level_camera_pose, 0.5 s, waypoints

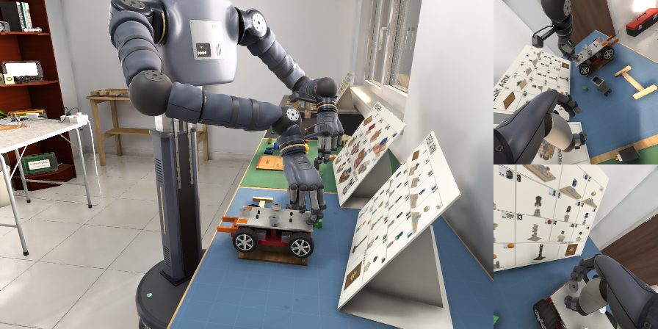R 139 362 693, 0 100 0, 31 0 -95, 36, tips 15 21 125, 24 72 125, 6 73 126, -10 40 66, -21 39 59. L 232 321 988, 0 100 0, 7 0 100, 37, tips 14 -20 125, 23 -73 125, 7 -73 125, -10 -40 66, -21 -39 59. Base. Camera 1216, 0 33 94, 100 0 0
R535590423500600500531500405036t500500500i500500500m500500500r500500500l500500500 L558580497500600500507500600037t500500500i500500500m500500500r500500500l500500500 B500500500

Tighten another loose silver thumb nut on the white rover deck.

R535591423500600500528500404020t500509500i499493500m500493500r500501499 Li501500500
